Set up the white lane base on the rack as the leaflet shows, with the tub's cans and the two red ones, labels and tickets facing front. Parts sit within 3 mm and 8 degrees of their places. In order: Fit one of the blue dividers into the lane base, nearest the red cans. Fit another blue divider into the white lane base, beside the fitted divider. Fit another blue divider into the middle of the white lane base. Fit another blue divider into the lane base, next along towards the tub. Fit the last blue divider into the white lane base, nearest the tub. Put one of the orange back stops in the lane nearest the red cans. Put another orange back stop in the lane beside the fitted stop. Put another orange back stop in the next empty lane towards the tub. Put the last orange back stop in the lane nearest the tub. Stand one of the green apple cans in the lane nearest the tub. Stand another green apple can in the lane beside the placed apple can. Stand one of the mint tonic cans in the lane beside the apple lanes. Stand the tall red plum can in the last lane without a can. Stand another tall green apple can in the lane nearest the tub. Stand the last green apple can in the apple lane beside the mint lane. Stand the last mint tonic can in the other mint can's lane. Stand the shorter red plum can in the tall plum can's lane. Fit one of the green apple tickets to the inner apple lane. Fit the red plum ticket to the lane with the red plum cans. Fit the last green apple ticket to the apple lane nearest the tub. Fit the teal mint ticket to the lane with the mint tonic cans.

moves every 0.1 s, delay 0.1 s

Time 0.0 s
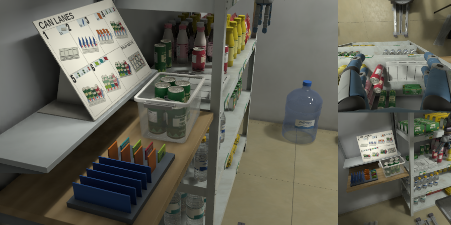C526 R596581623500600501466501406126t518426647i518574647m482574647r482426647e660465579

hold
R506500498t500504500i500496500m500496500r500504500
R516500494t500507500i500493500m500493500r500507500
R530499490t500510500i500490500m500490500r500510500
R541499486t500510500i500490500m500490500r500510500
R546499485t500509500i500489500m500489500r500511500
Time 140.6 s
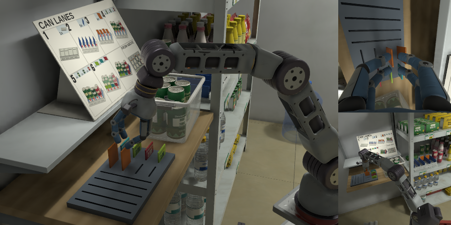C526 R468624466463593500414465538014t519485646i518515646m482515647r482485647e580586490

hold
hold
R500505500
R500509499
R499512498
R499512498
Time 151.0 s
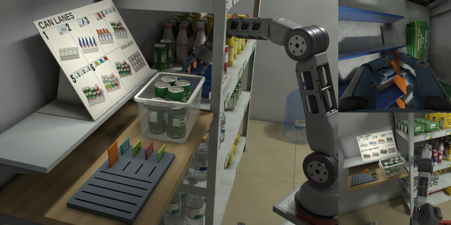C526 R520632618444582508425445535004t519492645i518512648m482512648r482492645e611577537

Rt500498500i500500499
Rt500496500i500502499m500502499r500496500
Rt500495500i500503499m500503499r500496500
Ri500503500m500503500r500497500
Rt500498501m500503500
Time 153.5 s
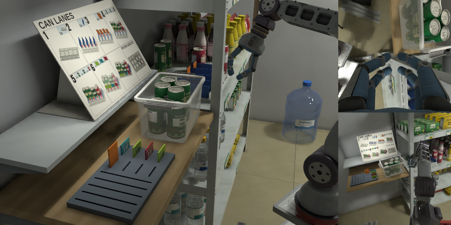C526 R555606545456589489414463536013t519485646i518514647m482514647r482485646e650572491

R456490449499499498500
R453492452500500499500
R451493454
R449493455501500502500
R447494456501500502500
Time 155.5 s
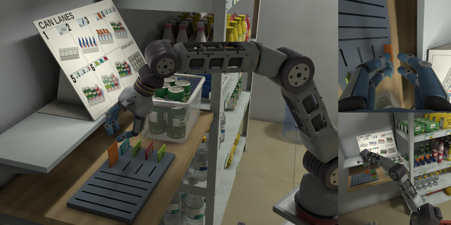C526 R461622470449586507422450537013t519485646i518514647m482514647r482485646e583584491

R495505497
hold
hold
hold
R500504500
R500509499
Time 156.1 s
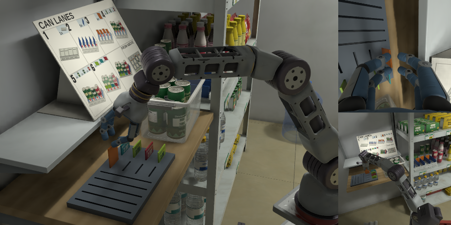C526 R459624469448585507422450538013t519485646i518514647m482514647r482485646e580586490

R500512498
R500513498
R499513498
R499512499
R499507499
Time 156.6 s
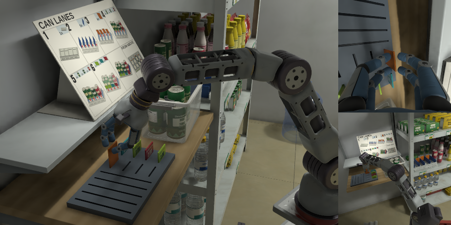C526 R458629469448585507422450537013t519485646i518514647m482514647r482485646e581585490

R500503500
hold
Rt500501500i500498500m500498500r500501500
Rt500504500i500494500m500495500r500504500
Rm500495500
Rt500504500i500494500m500495500r500505500
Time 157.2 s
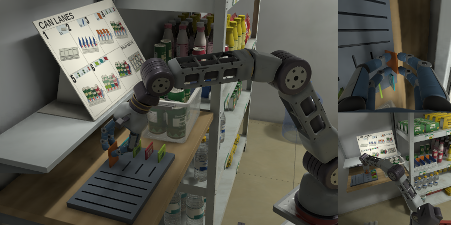C526 R458631468448585507422450538011t519486646i518513647m482513647r482486646e581585490

Rt500505500i500494500m500494500r500505500
Rt499500500i500499499r500502500
Rt500502499i500495498m500496498r500503499
Rt500505497i500490495m500491495r500508496
R500500500t500507497i500489495m500491495r500510495
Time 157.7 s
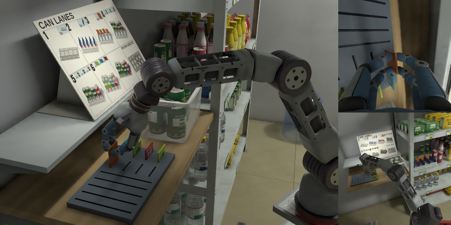C526 R458631468448585507422450538004t518489647i518509647m482508647r482489647e581585490

R500495500
R500489500
R500486500i500491496
R500487500
R500492500
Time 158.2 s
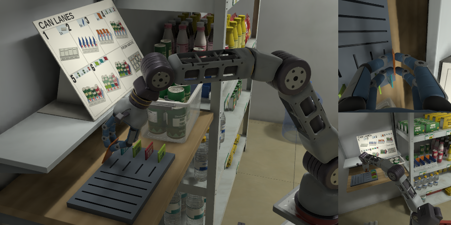C526 R458626468449585507422450538000t518490646i518506646m482507646r482491646e580586490

hold
hold
hold
R510489498499498500500t500507497i500491497m500492497r500510496
R522478497497497500500t500509496i500489495m500489495r500513494
R540469499495495500500t500510496i500488495r500514494
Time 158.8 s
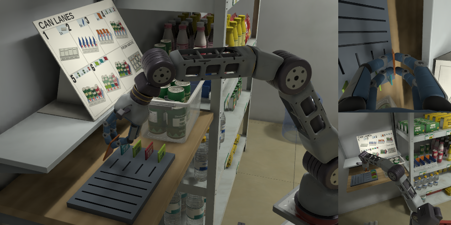C526 R462621467448585504421450537000t518490646i518506646m482506646r482491646e584584491

R552472504494493499500m500488495
R561473510494492498500
R562478515495493497500
R562480520495494497500t500509495i500488494
R561483525496494497500
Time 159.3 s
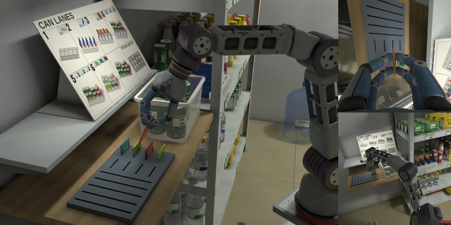C526 R488610471450586492417455532000t518491646i518506646m482506646r482491646e606574498

R559485530496494497500
R557488535497495497500
R553490541498496498500
R549493546499496498500
R543496552499497499500
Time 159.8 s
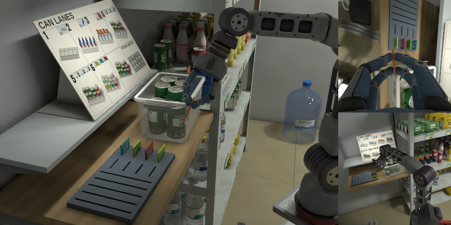C526 R517604487454587483413459527000t518490646i518505646m482506646r482491646e635570506

R539498556500497499500
R536499559500498499500
R534500559500498500500
R533501560501499500500t500510496i500489496
R534501560502499501500
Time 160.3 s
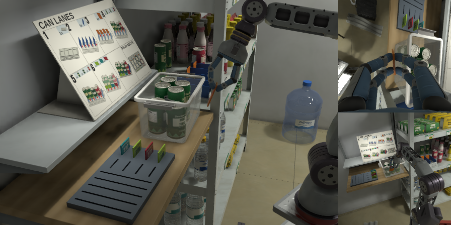C526 R537604515454586479412459523000t518490646i518505646m482506646r482491646e651571501

R534502560502499501500
R535503560502499502500
R533504561502499502500
R531504562502500503500
R526505564502500504500
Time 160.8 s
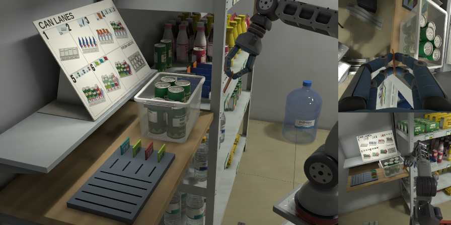C526 R554605544451585480413455520000t518491646i518506646m482506646r482491646e650572491

R522506566502500505500
R515507568502499506500
R506508568502499507500
R489510565501499509500
R472511559500499511500
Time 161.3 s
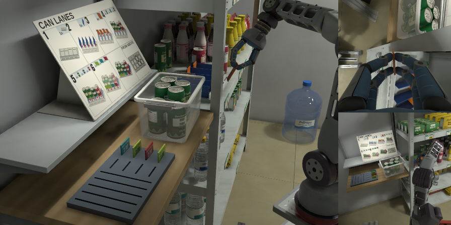C526 R561608580441579481419444518000t518491646i518506646m482506646r482491646e634570505

R457512550499499512500
R449513542498499513500
R443517535497499513500
R443519529497500513500
R450519520499502509500
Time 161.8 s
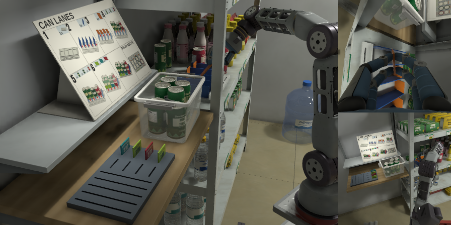C526 R536615600427564477432429518000t518491646i518506646m482506646r482491646e622573530

R461518511501504504500i499488494m499489495r499514493
R475513501504507496500
R486510494507510489500
R492506490508512485500
R492508491508513485500t500510495i499489495m499489495r499513494
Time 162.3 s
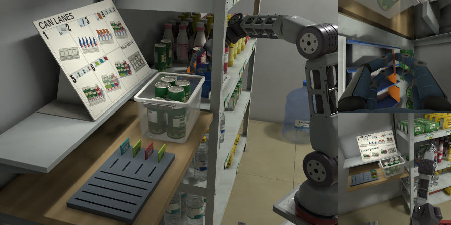C526 R524621602431572490428434522000t518491646i518506646m482506646r482491646e619574529

R491508492508513485500
R491508492508512485500
R492508494507511485500
R493508495506510487500
R495505498504506492500
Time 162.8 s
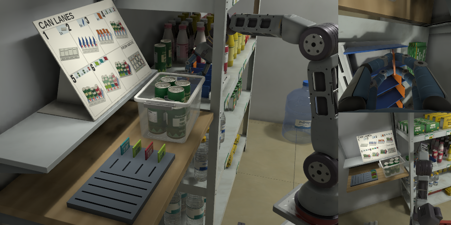C526 R521626599449585510420448529000t518491646i518506646m482506646r482491646e617573524

hold
R500500500
hold
hold
R500502500
R500505500i499489495m499489495r499514494
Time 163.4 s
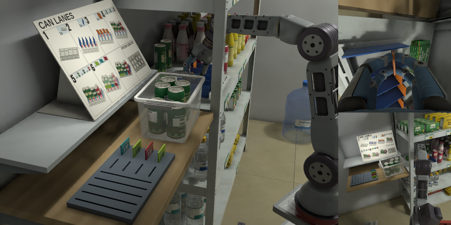C526 R520627599453587514418451531000t518491646i518506646m482506646r482491646e616573524

R500506500500499500500
R500505500
R500505500
R499505500t501510495i499489495m499489495r499514493
R498503499i499489495m499489495r499514493
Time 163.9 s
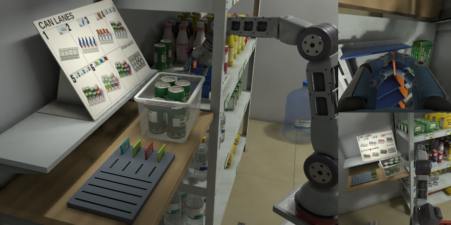C526 R520629599453587514418451530000t519491646i518506646m482506646r482491646e616573524

R497502499i499489495m499489495r499514493
R497501498500500501500t500510495i499489495m499489495r499514493
R496500499i499489495m499489495r499514493
R494499500500501499500i499489495m499489495r499514493
R491499502499501497500i499489495m499489495r499513494
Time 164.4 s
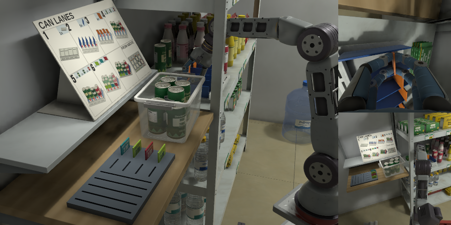C526 R518630599453587514418451531000t519491646i518506646m482507646r482492646e615573524

R490500502i499488495m499489495r499513494
R491501503498500500500
R494502503497500503500i499488494m499488495r499513494
R496504505496500506500i499487494m499488495r499512495
R498504505495500507500i499487493m499487494r499512494
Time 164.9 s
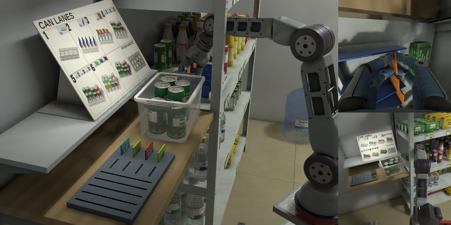C526 R515630600452587511419451533000t519492645i518507647m482508647r482492645e612574527

R498504506495501507500i499486493m499486494r499512495
R497505505498501507500
R497506503500501506500
R498504501501501504500i499485493m499485493r499513495
R498502501t500508497i499485493m499484492r499513495
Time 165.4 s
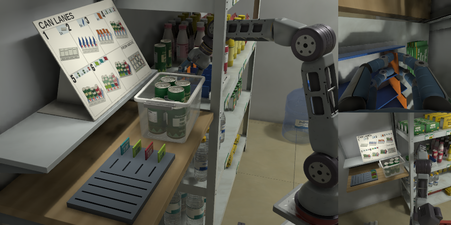C526 R514632602444583509425445536000t519492645i518509647m482509647r482491645e613574528

hold
Rt500507497i499484492m499485492r499513495
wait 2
R499501500i499484492m499484492r499512495
Rt500504499i499492497m499492497r499506498
Rt500500501i500500501m500500501r500501500
Rt500499500i500501500m500501500r500499500
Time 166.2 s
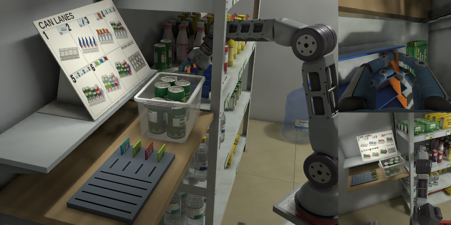C526 R514632602444582509425445536002t519492645i518510648m482510648r482492645e613574528

hold
R500501500t500498499i500500499m500500499r500498500
Rt500498500i500500499m500501499r500498500
Rt500496500i500503499m500503499r500495500
Rt500496500
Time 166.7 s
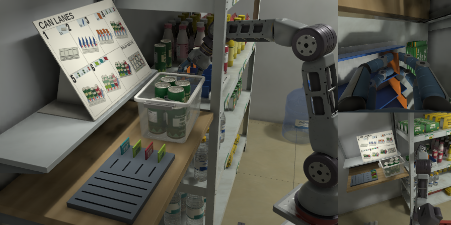C526 R514632602444582509425444536005t519490645i518512648m482512647r482490645e613574528

Rt500497500i500502500m500502500r500497500
Rt500499501i500503500m500502500r500499501
R500495501t500499502i500502500
R501487502t500499501i500501499
R506481504501498501500t500495501i500504500m500504500r500495501
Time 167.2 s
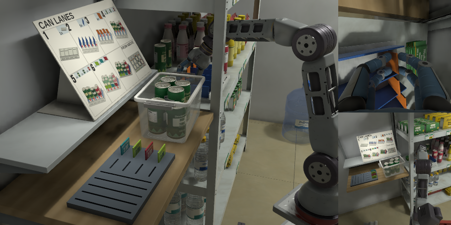C526 R514630603443582509425444536013t519486646i518515647m482515647r482486646e613574528

R515480507503495504500t500492500i500507500m500507500r500492501
R530483507506491506500t500489500i500510500m500510500r500489501
R547488503509486506500t500488500i500512500m500512500r500488500
R556491492511483503500t500488500i500512500m500512500r500488500
R558494480510482498500t500488500i500512500m500512500r500487500
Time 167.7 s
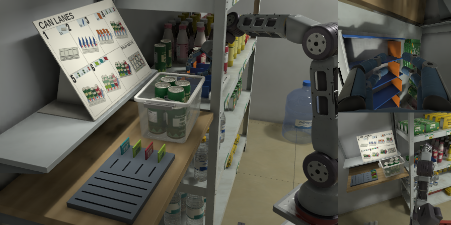C526 R531622603436577508425436515040t519471647i518528647m482528647r482473647e624571521

R555497470509482494500t500489500i500512500m500512500r500487500
R552500465509482491500t500491500i500510500m500510500r500490500
R550503461508482490500
R548507458508481490500
R542510454508480489500
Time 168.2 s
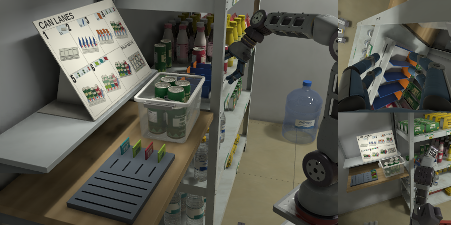C526 R557623585445583501418446481065t519459647i518541647m482540647r482460647e636570502

R533512448509478488500
R517513444509476487500
R499514441509474486500
R484515441509474486500
R476514441509475488500
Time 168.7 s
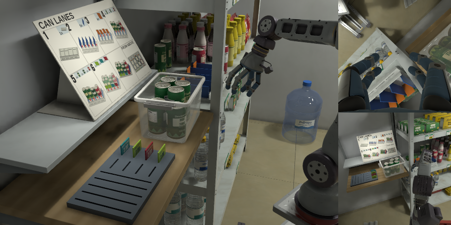C526 R564629560463593497423467445066t519459647i518541647m482541647r482460647e646572490

R474513442509476490500
R476513441509477491500
R480514440509477492500
R483514439509478494500
R486512446508480495500
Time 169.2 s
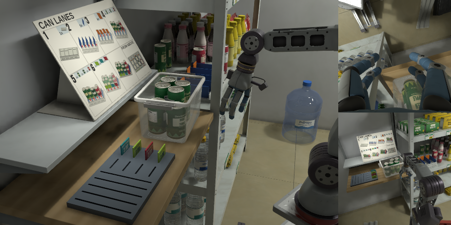C526 R553636531480598502449491414066t519459647i518541647m482541647r482460647e654572497

R489509458506485497500
R493506474504490498500
R497502488
hold
R500500500
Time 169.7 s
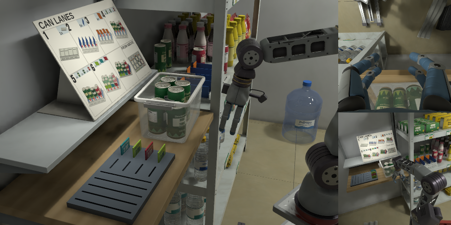C526 R549639516483598507466501406066t519459647i518541647m482541647r482460647e653572504

hold
R500500500
R500497500
R500493500e500493498
R499488500e499487497
R499484500e499482496
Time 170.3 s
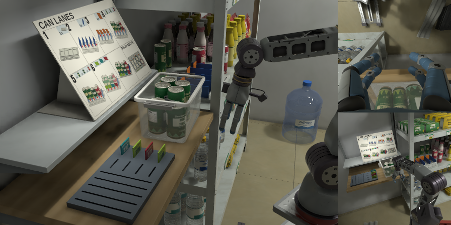C526 R549637516483598507466500406066t519459647i518541647m482541647r482460647e653569503

R500480500e499480496
R500475500e500478496
R500472500e500477496
R500473500e500477497
R500474500e500477497
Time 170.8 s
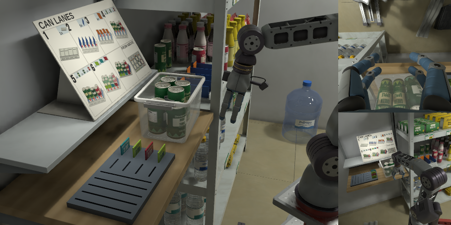C526 R549626516483598507466500406066t519459647i518541647m482541647r482460647e653558502

R500477500e500477497
R500477500e500477498
R501479500e500477498
R501478500e500477498
R500477500e500477499
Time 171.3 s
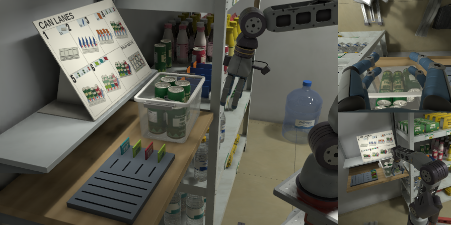C526 R549615516483598507466500406066t519459647i518541647m482541647r482460647e653549501

R500477501e500477499
R500478501e500477500
R501477500e500477500
R500478500e500477501
R500477500e500477501
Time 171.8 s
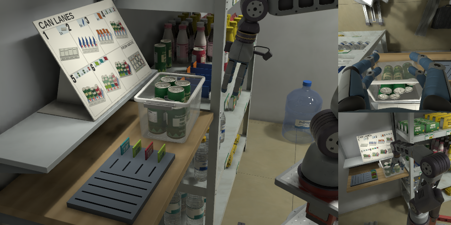C526 R549603516483598507466500406066t519459647i518541647m482541647r482460647e653538500

R500478501e500477501
R500477500e501477502
R500478500e501477502
R500477500e501477503
R500477500e501477503
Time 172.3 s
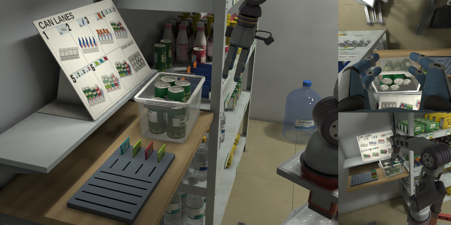C526 R549592516483598507466501406066t519459647i518541647m482541647r482460647e653526501

R500478500e501477503
R501478500e501477504
R500478500e501477504
R500479500e500477504
R499483500e500477505
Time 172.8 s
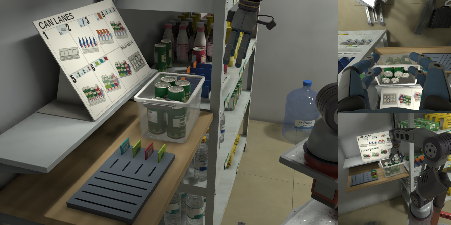C526 R549580516483598507466501406066t519459647i518541647m482541647r482460647e653512503

R500488500e500482504
R500494500e500490502
R500498499
hold
hold
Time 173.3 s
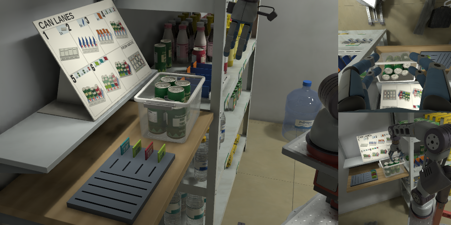C526 R549576516483598507466500406066t519459647i518541647m482541647r482460647e653507505

hold
R486501504
R470503509
R453506514
R445506517
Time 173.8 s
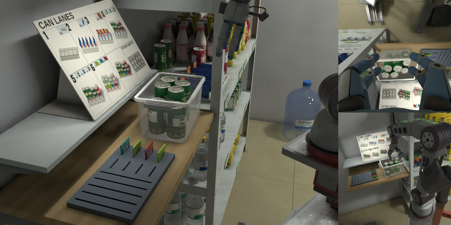C526 R541576518483598507466500406066t519459647i518541647m482541647r482460647e647506505

R438508518
R437508519
R438508518
R442508517
R456511514
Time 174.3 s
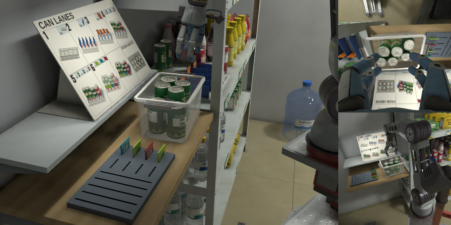C526 R508580529484598506466501406066t519459647i518541647m482541647r482460647e611508510

R471513509
R487509504
R495504501
hold
hold
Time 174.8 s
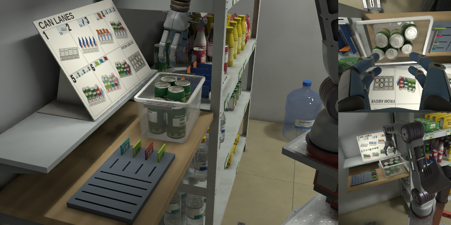C526 R500584531483598507466501406066t519459647i518541647m482541647r482460647e603511511

hold
hold
R501502499499511501500t500502500i500498500m500498500r500502500
R501504499497525501500t500501500i500500499m500500499r500501500
R501505498496537502500t500504499i500494499m500494499r500506499
R501506498496544502500t500501500i500499500m500499500r500501500
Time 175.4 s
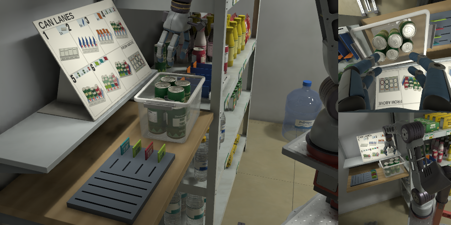C526 R501585531484598508440497420063t519461646i518539646m482539646r482461647e603511511

R502507498496547502500
R501508498495548502500t500505500i500494500m500494500r500506500
R501507498495549503500t500501500i500498500m500498500r500501500
R501507497496549503500t500502500i500496500m500496500r500504500
R502507498496548503500i500501500m500501500r500498500
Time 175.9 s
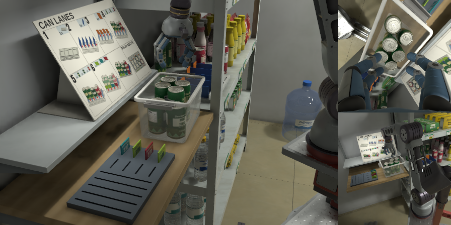C526 R501588530487598512402489482055t519464646i518535647m482535647r482465646e602511510

R502508498496548502500
R502507498496549503500
R501508498496549503500r500499500
R502507498496548503500
R501508498496548502500
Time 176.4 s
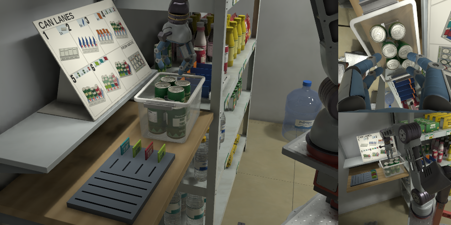C526 R503593529494599513428486568056t519464646i518536647m482536647r482464646e598512510

R501507497496548502500
R501508498496549503500
R502507498497549503500
R502508498497549502500
R501507498497548502500
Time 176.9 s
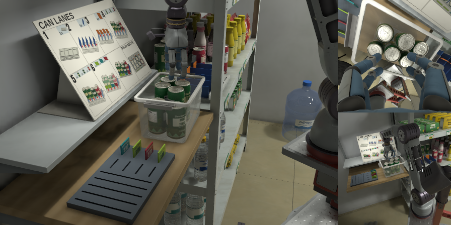C526 R503596528498599510495490599056t519464646i518536647m482536647r482464646e596513510

R501507498497548502500
R502507498497548502500
R502508498497549502500
R501509498497549502500
R501510498497547502500
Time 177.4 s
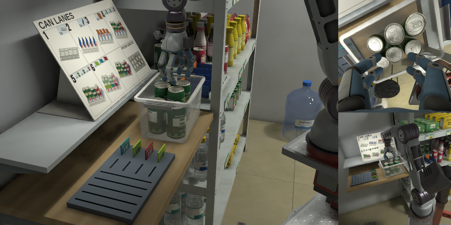C526 R504600526500600504577497564056t519464646i518536647m482536647r482464646e594514511

R501511498497539502500
R501510499498529501500
R500507500499516500500
hold
R500500500500501501500
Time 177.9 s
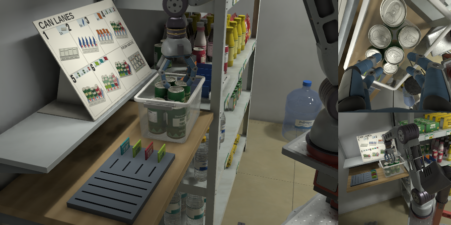C526 R504604526500600501597500525056t519464646i518536647m482536647r482464646e593514512

hold
R500500500500500500500
R500504500
R500510500
R500515500
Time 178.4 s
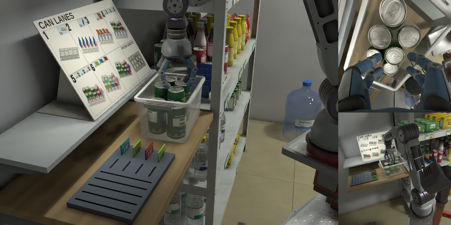C526 R504605526499600501597500525056t519464646i518536647m482536647r482464646e593514512

R500515500
R500514500
R500513500
R500511500
hold
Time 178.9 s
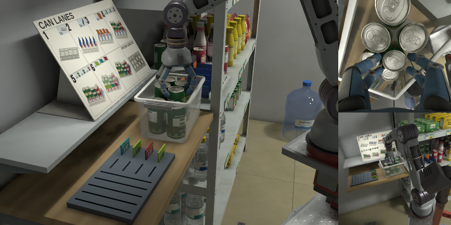C526 R504613526500600501597500525056t519464646i518536647m482536647r482464646e591515512

hold
Rt500502500i500498500m500498500r500502500
Rt500505500i500495500m500495500r500505500
hold
Rt500501500i500495500m500495500r500505500
Rt500499500i500500499m500495500r500505500
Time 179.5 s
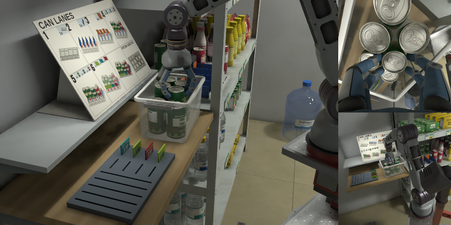C526 R504613526499600501597500525051t519466647i518533647m482531647r482468646e591515512

Ri500501500m500495500r500505500
Rm500495500r500505500
Rm500495500r500505500
Rm500495500r500505500
Rm500495500r500505500
